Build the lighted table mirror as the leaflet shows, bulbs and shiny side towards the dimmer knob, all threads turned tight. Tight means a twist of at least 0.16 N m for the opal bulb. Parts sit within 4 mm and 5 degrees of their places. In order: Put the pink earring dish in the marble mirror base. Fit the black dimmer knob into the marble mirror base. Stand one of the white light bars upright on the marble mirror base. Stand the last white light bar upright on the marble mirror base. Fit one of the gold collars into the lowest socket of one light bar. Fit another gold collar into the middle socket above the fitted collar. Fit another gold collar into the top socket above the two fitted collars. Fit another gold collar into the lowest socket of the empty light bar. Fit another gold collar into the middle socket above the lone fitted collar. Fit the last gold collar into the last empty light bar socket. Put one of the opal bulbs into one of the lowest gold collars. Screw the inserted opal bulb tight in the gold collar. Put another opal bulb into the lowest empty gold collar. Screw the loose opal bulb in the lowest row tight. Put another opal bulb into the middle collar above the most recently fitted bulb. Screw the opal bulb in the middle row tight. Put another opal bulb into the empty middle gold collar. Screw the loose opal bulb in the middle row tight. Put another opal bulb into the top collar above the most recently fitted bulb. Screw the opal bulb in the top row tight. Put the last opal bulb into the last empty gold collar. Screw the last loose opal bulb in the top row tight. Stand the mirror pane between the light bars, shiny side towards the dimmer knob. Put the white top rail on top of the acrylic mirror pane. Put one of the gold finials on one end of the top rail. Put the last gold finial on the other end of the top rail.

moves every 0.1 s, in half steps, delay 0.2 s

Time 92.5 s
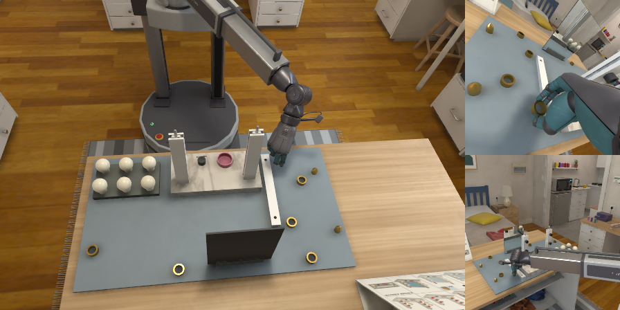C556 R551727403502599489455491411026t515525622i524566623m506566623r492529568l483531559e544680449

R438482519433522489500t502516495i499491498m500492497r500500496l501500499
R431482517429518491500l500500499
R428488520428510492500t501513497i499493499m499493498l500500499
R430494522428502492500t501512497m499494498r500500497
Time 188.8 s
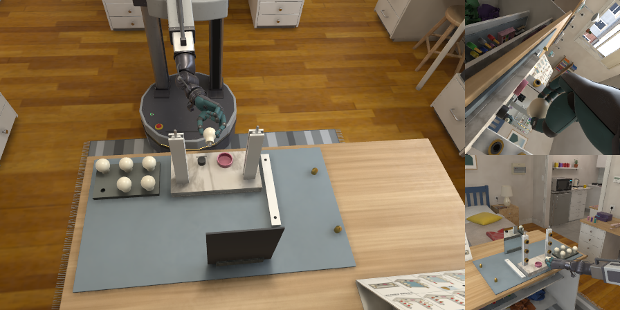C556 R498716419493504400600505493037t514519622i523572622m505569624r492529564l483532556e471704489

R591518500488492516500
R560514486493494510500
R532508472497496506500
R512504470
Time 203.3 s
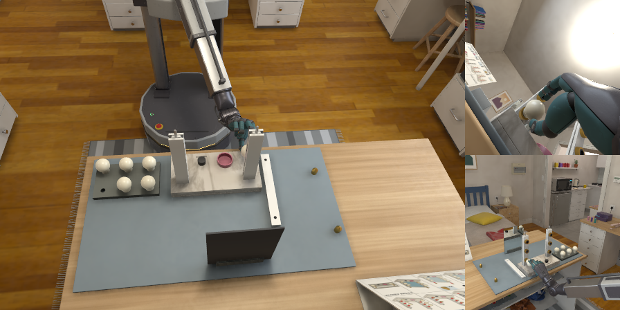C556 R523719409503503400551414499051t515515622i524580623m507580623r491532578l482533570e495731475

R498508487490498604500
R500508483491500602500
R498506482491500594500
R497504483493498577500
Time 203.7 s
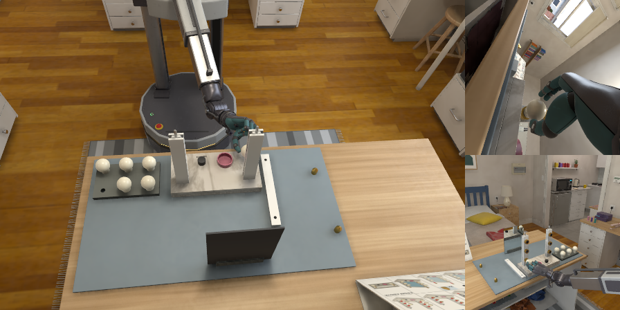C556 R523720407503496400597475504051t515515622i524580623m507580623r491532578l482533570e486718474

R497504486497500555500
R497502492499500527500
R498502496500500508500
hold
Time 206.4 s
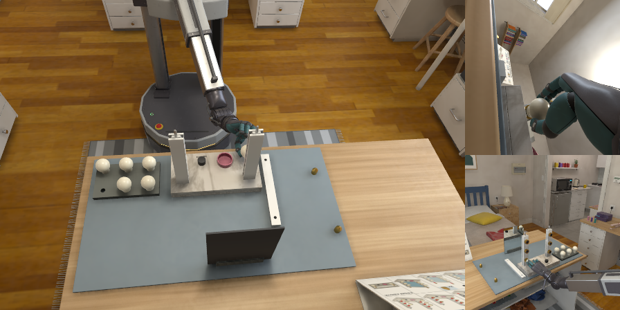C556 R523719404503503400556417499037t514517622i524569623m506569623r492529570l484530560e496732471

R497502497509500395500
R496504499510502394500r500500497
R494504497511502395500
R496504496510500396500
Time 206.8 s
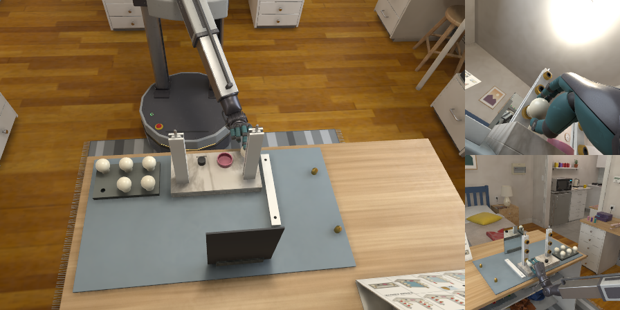C556 R523719404507507401481402492037t514517622i523569623m506569623r492528566l483530557e512735472

R497504497510500396500
R497504497511500395500
R497504497513502396500
R497504497513502396500
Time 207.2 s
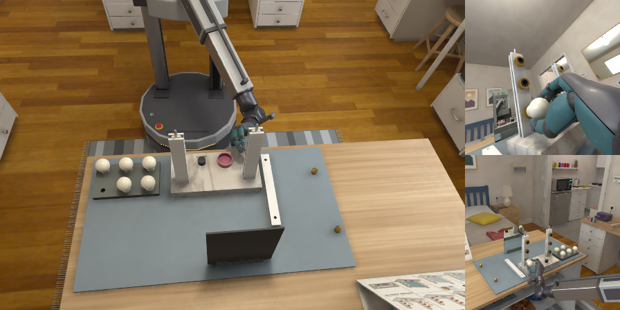C556 R522719404514507401418445484037t515517622i523569623m506569623r492528566l483531557e524725473

R499506499513502399500
R499506499512500406500
R499504499508500425500
R499504499506500448500
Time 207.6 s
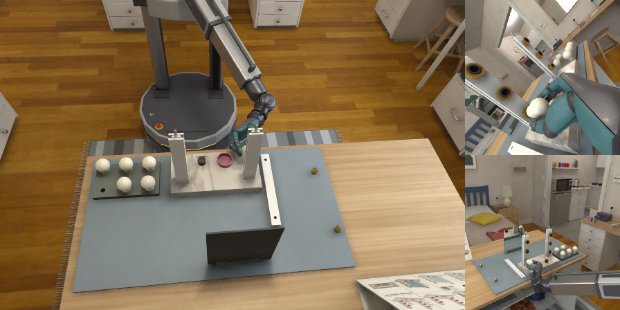C556 R522720404518504402403519483037t515517622i523569623m506569623r492528566l483531557e526710473

R497504500505500472500
R497502500
hold
hold
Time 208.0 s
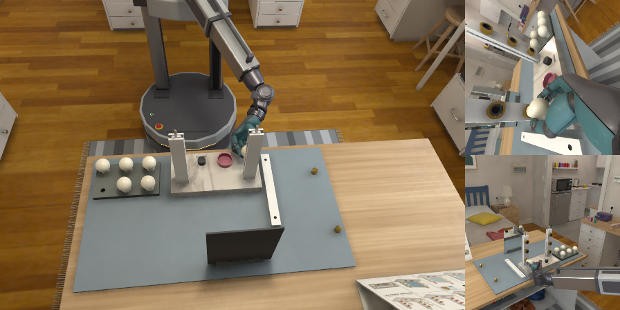C556 R522720404519501402416551484037t514517622i523569623m506569623r492528565l483531557e524705474

hold
Rt501512498i499494499m500495498
Rt500501500i501500500m500499500r500500501
Rt500499500i500501500m500501500r500500499
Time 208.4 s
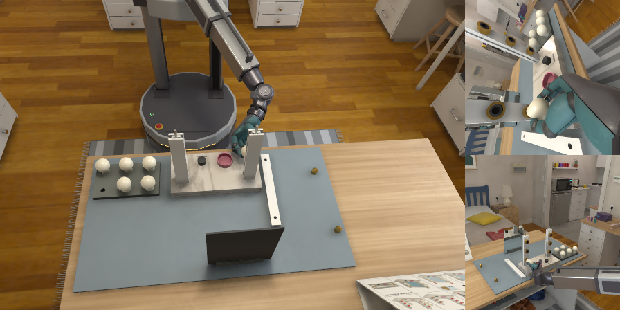C556 R522720404519501402415551484037t514517622i523569623m506569623r492528565l483531557e524705474

R497502500500502506500r500500499
R497502503499500521500t501500500i499501500m500501500r500500499
R497502506497500541500t500499500m500501500
R497502511493500565500t500496500i500505500m500505500r500500501l500500501
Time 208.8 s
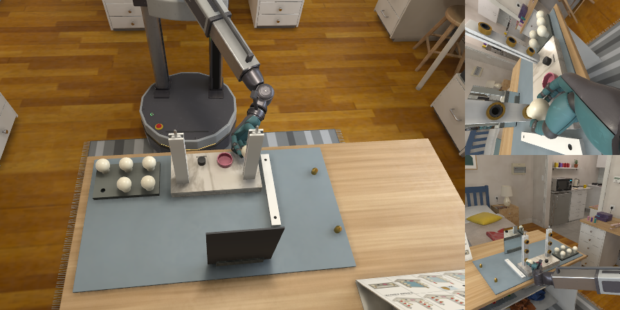C556 R522720404519501402413548484041t514515622i524571623m506571623r492528566l483530557e525706474

R499500516491500585500t500496500i500509500m500509500r500500503l500499504
R499500516488500597500t500499500r499502509l499501508
R500500511489500602500t500502500l500501506
R502500504487500604500t500503500l500501504
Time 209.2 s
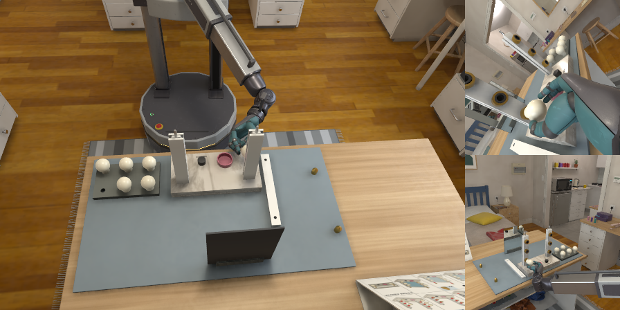C556 R522719407517506402402496483051t515511622i523577623m506578623r492528568l483530559e526717477

R503502500487498604500m501500500r500502504l500501507
R501504499487498604500t501502500
R501504499489500605500l499501505
R501504499489500605500
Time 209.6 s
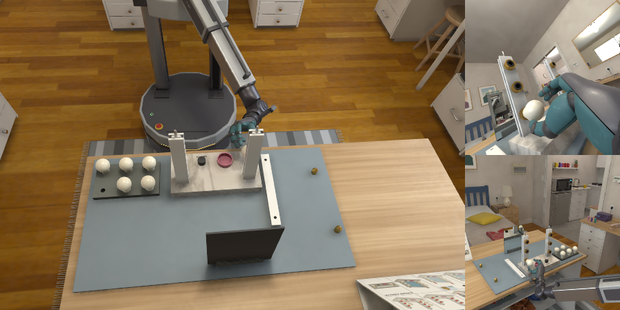C556 R522719408511509401433427486051t514514622i523580623m506580623r491531576l483531567e518731477

R501504499489498605500
R501504499489498605500
R501506499489498605500
R501508499490498604500
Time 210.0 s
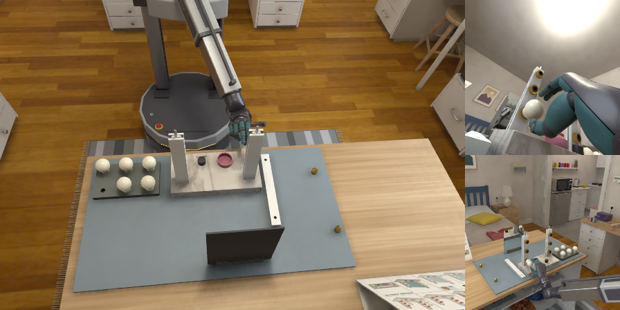C556 R522719408505506400505400494050t515515622i523580623m507580623r492532578l482532570e503734476

R500508497490498604500
R498506493490498604500
R498506487490498604500
R500508483491498602500
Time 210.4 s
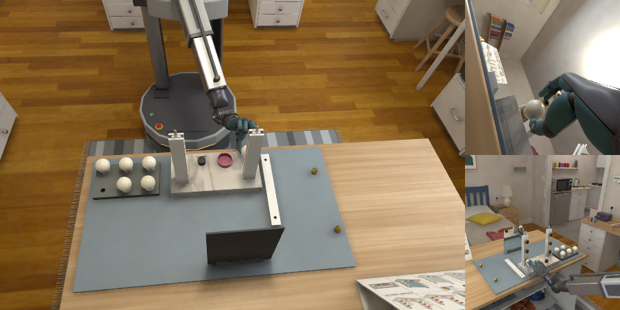C556 R523720408502500400574432501050t515515622i523580623m507580623r492532578l482532570e490726475

R497506480493500595500
R495504482493500577500
R497504486496500554500
R497504492499500527500
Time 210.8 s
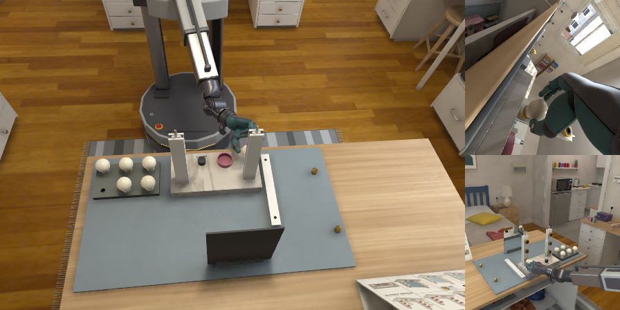C556 R523720405504494400600499504050t515515622i523580623m507580623r492532578l482532570e486712472

R498502496500500508500
R499502499
hold
Ri501499500m500498500
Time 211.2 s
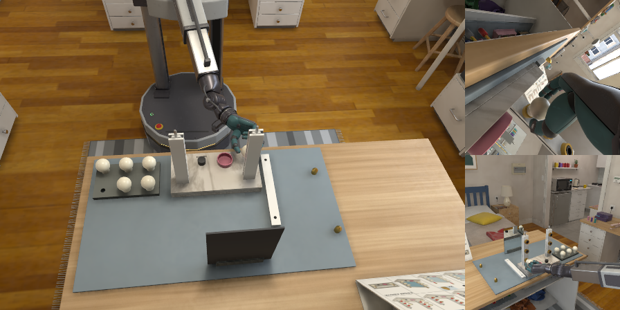C556 R523720404505493400598517504050t515515622i523580623m507580623r492532578l482532570e486709471

R500502497t500504500i501496500m500494500
R501502499503502500500i500495500
Ri500495500m500494500
Rt500498500i500494500m500494500
Ri500494500m500494500
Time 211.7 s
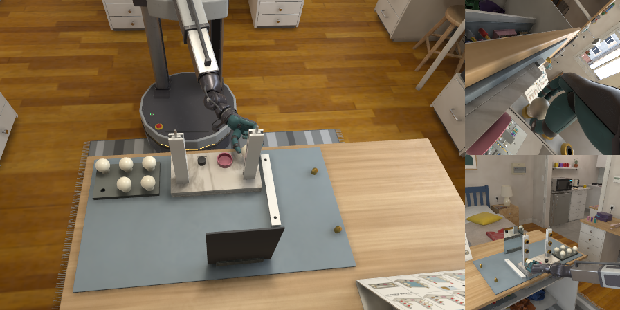C556 R523720404504495400598517503043t515517622i524575623m507574623r492532578l482532570e487709472

Ri500494500m500499500
Ri500494500
Rt500507499i500498500m499496499
Rt501514498i499495499m499491498r500499496l501500498
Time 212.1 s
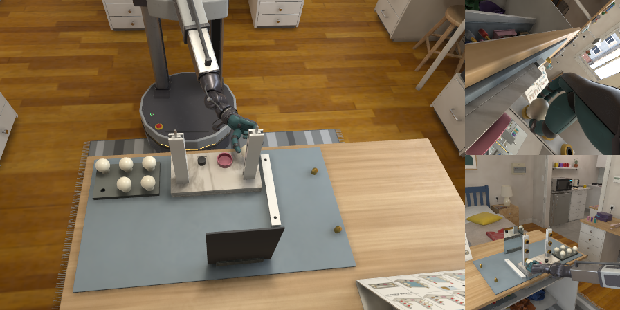C556 R523720404504495400598517503042t515514622i524570623m507572624r492532578l482532570e487709472

R499502499500500497500t501515497i499494498m500491497l502499496
R500502497502500480500t501517496i499492498m500491497r500499496
R500502497503500459500t501517496i499491498r500499496l502500496
R499500499505500433500i499493499r500499496l502500496
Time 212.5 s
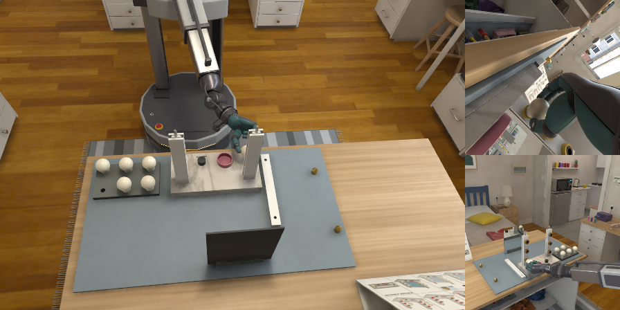C556 R524720404504495400599511503038t515517622i524569623m506569623r492531575l483531567e487710471

R499500499508500414500r500499496l501499496
R499500499509500404500t502518496i498492499m500491497r500499496l501499496
R497500497509500398500t502521495i498490498m500490496r500499496l500499496
R497500497509500395500t502523495i498489498m499488496r500499496
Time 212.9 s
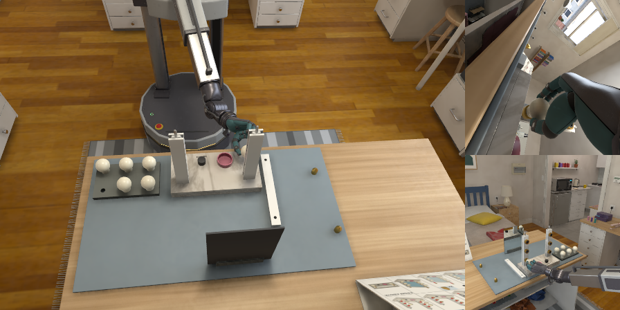C556 R524720404502499400588453502038t515517622i524569623m506569623r492529571l483530562e489722471

R496500499509500395500t503524494r500499496l500501498
R496502499510502396500r500500496
R497502497510502396500r500500496l501501499
R496502496510500396500
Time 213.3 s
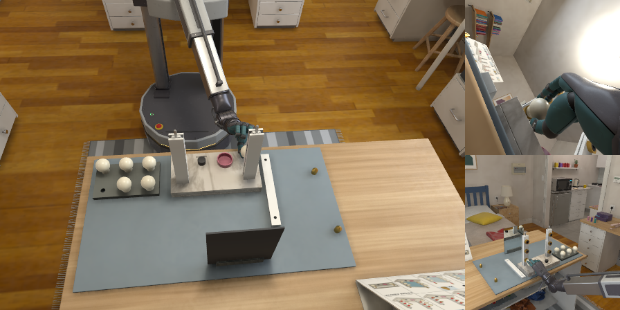C556 R523719404504505400530405496037t515517622i524568623m506569623r492528566l483530558e500733471

R494504497511500395500
R496504496511502395500
R497504497510502396500
R497506497511502395500
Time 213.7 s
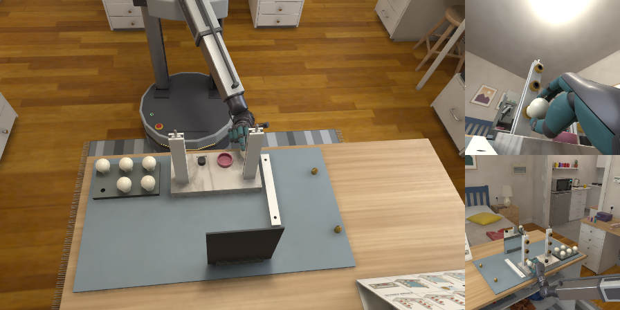C556 R522719404510509401454412488037t515517622i524569623m506569623r492529565l483531557e516733472

R497506497511502395500
R498506496511500395500
R498504496513500396500
R497506497512502401500
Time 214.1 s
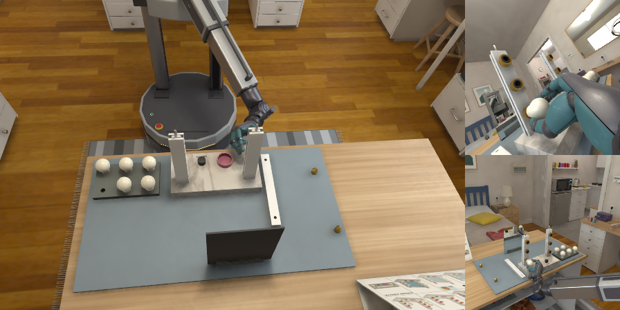C556 R522720404516506402406472483037t516517622i524569623m506569623r492529565l483531557e526722473

R499506499512502406500
R499506499509500426500
R499504499509500447500
R499504499505500472500
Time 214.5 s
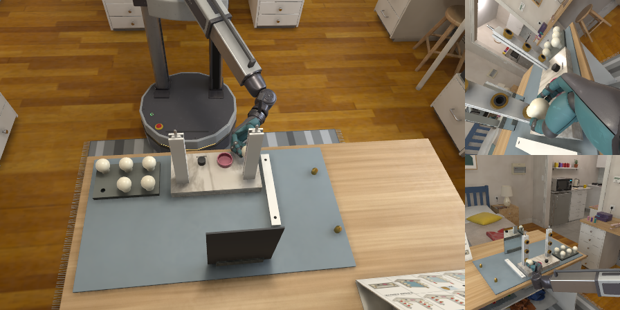C556 R522720403519502402409539483037t515517622i524569623m506569623r492529565l483531557e526707473

Rt500516497i499492498m501492497r499500498
hold
hold
hold
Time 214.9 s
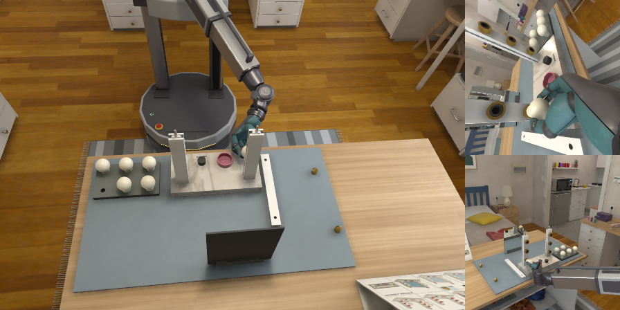C556 R522720403519501402415550484037t515517622i524569623m506569623r492528565l483531557e525705473

Rt500509499i499496500m500495499r500500499l501500500
Rt500501500i500499500m500499500r500500499l501500500
Rt500499500i500501500m500501500r501500500l500500501
R499504499500500503500r499500500l500500501
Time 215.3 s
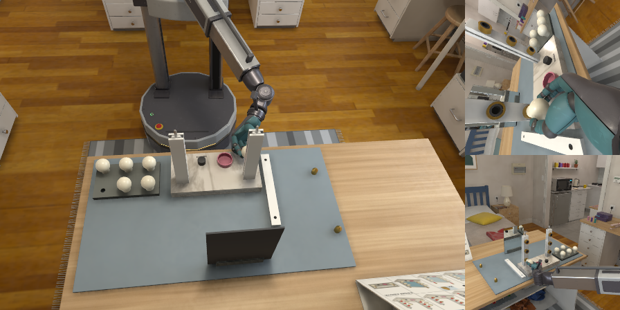C556 R522720403519501402415550484039t515516622i524569623m507570623r492528565l483531556e524705473

R499502501498500520500i500501500m500501500r499500500
R497502506497500541500t500499500i500501500m500501500
R496500513493500565500t500496500i500505500m500505500
R496500516491500585500i500510500m500509500r500501505l500500506
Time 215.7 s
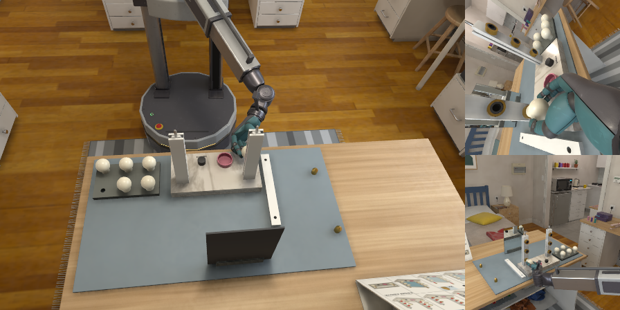C556 R522720404519503402408536483042t515515622i524571623m507572623r492528565l483531557e526708474

R499500516490500598500t500499500i500508500r500501506l500500505
R500500511489500602500t499502500l500501509
R502500504487500604500t499503500r500501503l500501505
R503502500487498604500r500501503
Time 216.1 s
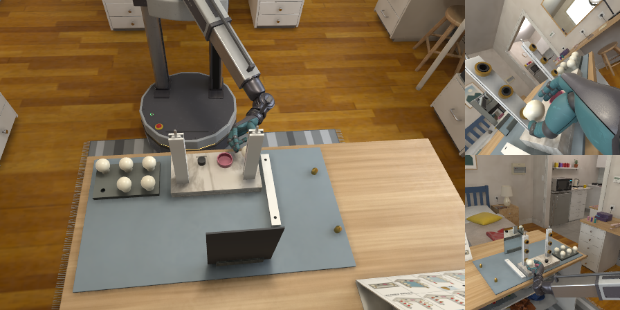C556 R522719408515508402407467483053t515512622i524580623m507580623r492529571l482531563e525721477

R503502500487498604500t500502500r500501503l500501502
R501502499487498604500r500501503l500501502
R501504499487498604500r500501503l500501502
R501506499487498604500r499501503l500501504
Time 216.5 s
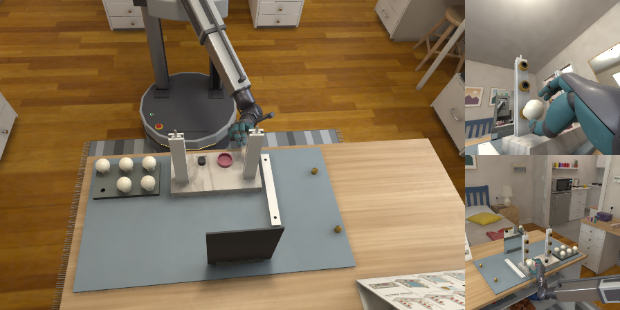C556 R522719408509509401458410488051t515515622i524580623m507581623r492531575l482532566e515733476

R501504499489498602500
R501506499490498604500r500500501l500500502
R500506497490498604500l500500501
R500506497489498605500l500500501
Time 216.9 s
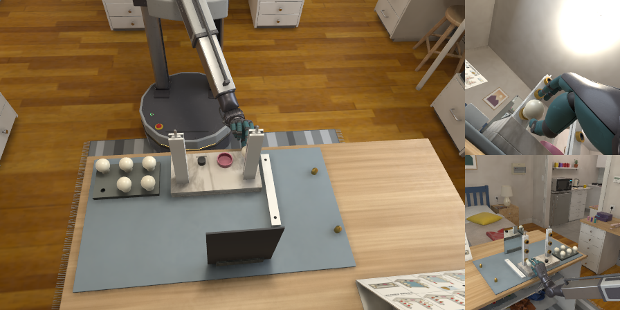C556 R523719408503505400533406497050t515515622i524580623m507581623r491532578l482532570e499733475

R498508493490498606500
R498508487490498604500
R500508483490498601500
R498506482491498594500
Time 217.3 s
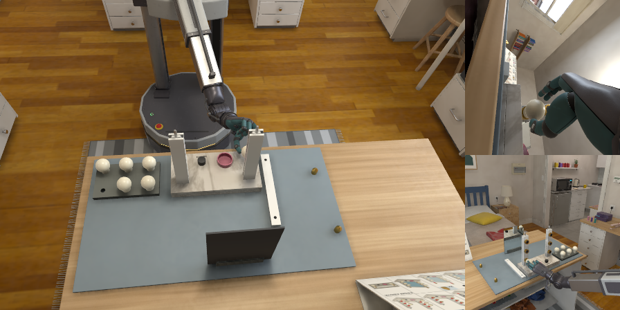C556 R523720407503498400590457503050t515515622i524580623m507581623r492531578l482532570e488722474

R497504483495500575500
R495504487497500552500
R497502492499500530500
hold
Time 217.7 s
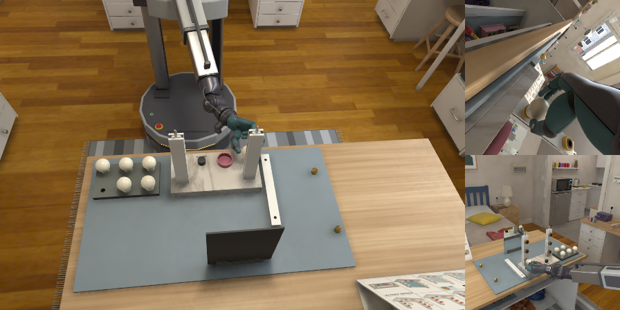C556 R523720404505494400599513504050t515515622i524580623m507581623r492531578l482532570e486710471

hold
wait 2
R500504497t500501500i500498500m500497500
R501504499499502499500t500504500i500495500m500494500
R501504499499504499500m500494500
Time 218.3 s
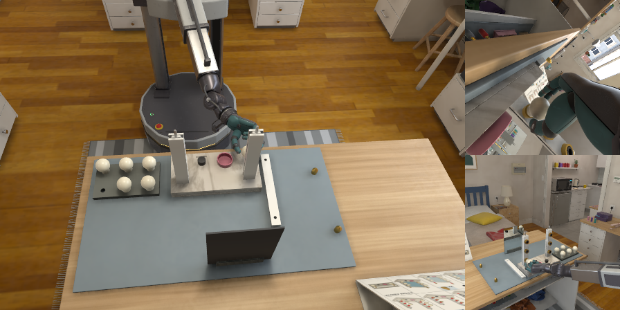C556 R523720403505494400598517504050t515515622i524580623m507581623r492531578l482532570e486709471

Ri500495500m500494500
Rt500498500i500494500m500494500
Ri500494500m500494500
Ri500494500m500499500
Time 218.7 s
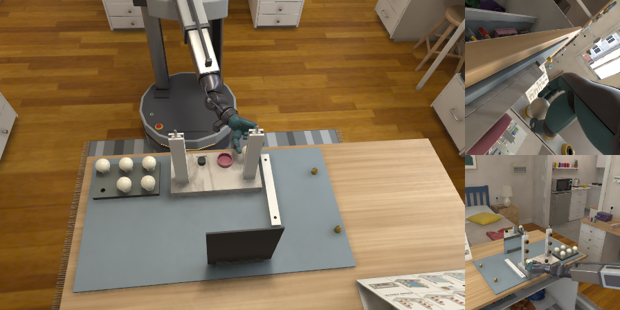C556 R524720403503494400599517502042t515517622i524574623m507573623r492531578l482532570e487710471

R499502499i500494500m500500499
Rt500504499i499498500m500497499
R499502499501500496500t501516497i499494498m499491497r500499497l501500499
R497500497502500480500t502527494i498489497m499486496r500499496l501499496
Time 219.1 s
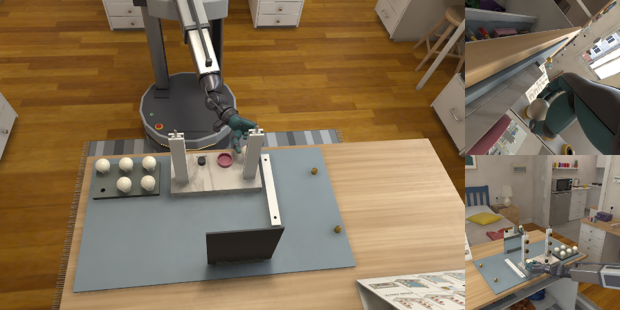C556 R524720404503494400599517502041t515514622i524569623m507571623r492531578l482532570e487710471

R500500497503500459500t502528493i498487497m499486496r500499496l502499496
R501500499505500433500t502525494i498488498m500487496r500499496l502499496
R499500499508500414500r500499496l502500496
R497500497509500404500t503529492i498487497m500486495r500499496l501499496
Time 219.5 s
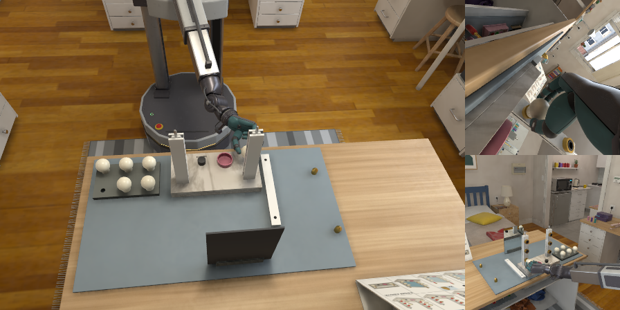C556 R524720403502495400600495502037t515516622i524568623m506568623r492530575l483531566e487715471

R497500497509500398500t503532490i498486496m499485494r500499496l501499496
R496500496507500397500t504535488i498484495m499483493r500499496l500499496
R494502497507500397500r500499496
R494502497509500395500r500499496
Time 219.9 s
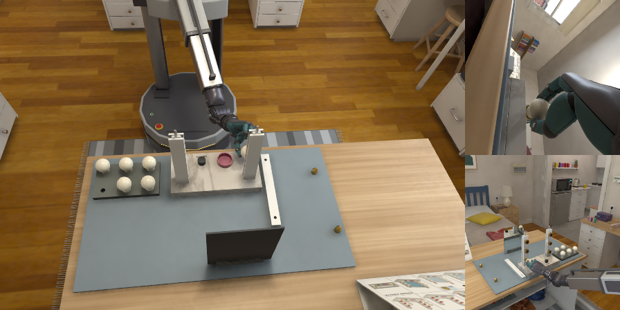C556 R524719403501502400571429500036t514517622i524567623m506568623r492529571l484530561e494729470

R497502497509500395500r500500496l500501498
R497504497509500395500
R496504496510498396500
R496504496510498396500r500500497
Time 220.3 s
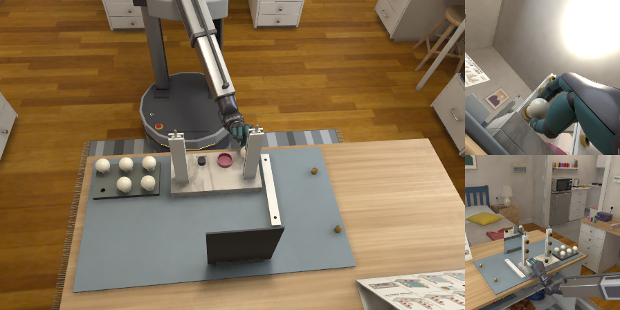C556 R523719403505507400500400493036t514517622i524568623m507569623r492528566l483530558e508735471

R496504496510500396500
R496506496511502395500
R498506496511502395500
R498506496513500396500
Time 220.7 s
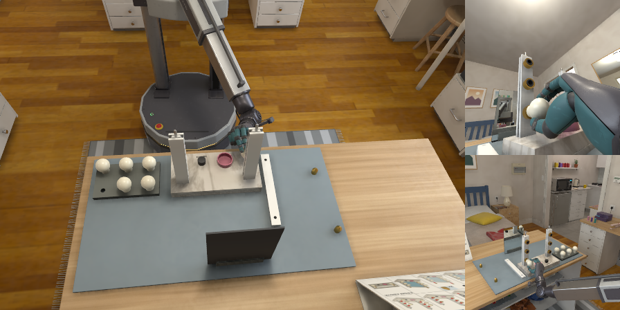C556 R522719403512508401430430486036t515518622i524568623m507569623r492528565l483531557e522729472

R498506496511500398500
R498506496512502401500
R498506496512502406500
R498506496509500423500t505530491i497485497l501500500
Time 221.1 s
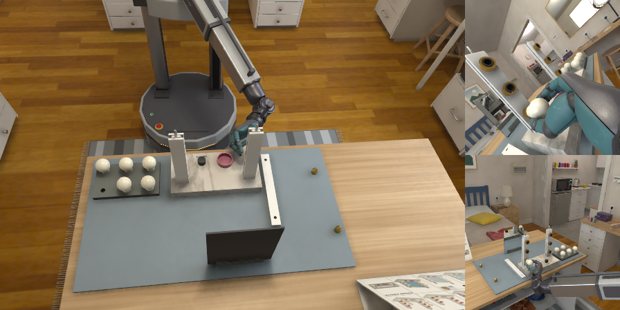C556 R522720403518504402402500482036t515517622i524568623m507569623r492528564l483531557e527714473

R500506497507500446500t507533489i497484496m498481492
R500506497505500472500t510533489
hold
R500506497501500499500t512533489
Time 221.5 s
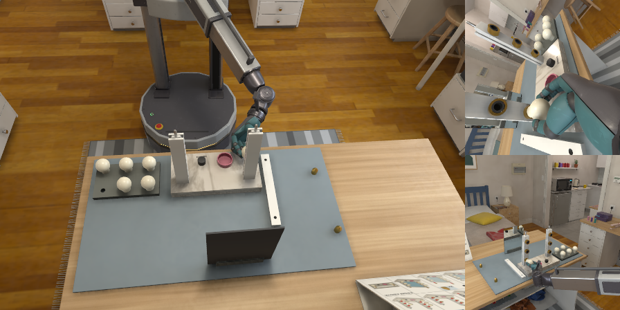C556 R522720403519500402414549484035t510518621i525567623m507569623r492528564l483531556e525705473

hold
Rt510526493i497488497m499485494
Rt503509499i499496500m500495499r500500499
Rt499500500i500501500m500501500r500500501
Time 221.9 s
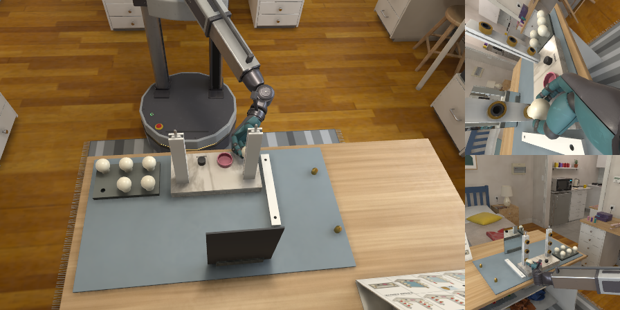C556 R522720403519500402415550484035t510518621i525567623m506569623r492528564l483531556e525705473

R499504499t500499500r499500500
Rm500501500r500500499
Rt500500499i499500500m500501500r500500499
Rt500498500i500502500m500503500
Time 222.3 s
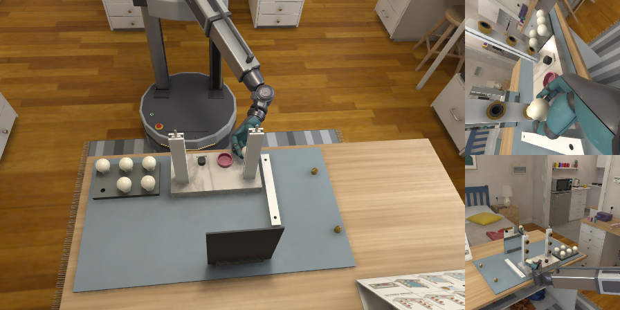C556 R522720403519501402415550484039t509515622i526569623m506571623r492528565l483531556e525705473

Rt502496500i500509500m500507500r500500503l500499503
Rt505494500i499513499m500510499l499500508
Rt505498500i499509500r499502507l499500507
Rt503502500i499504500m500504500r499501506l499502509
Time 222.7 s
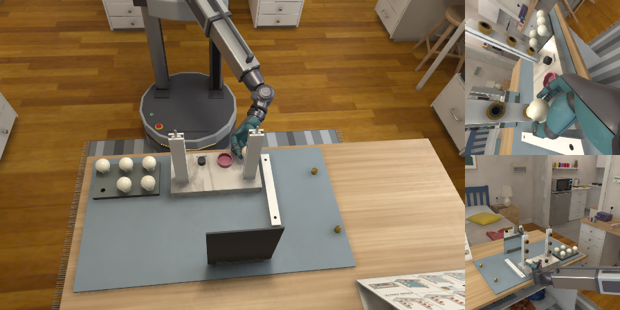C556 R522720403519501402415550484051t511511622i525577623m506578623r492528567l483530559e525705473

hold
Rr500501503l500501506
Rt501501500r500501503
Rr500501503l501501503
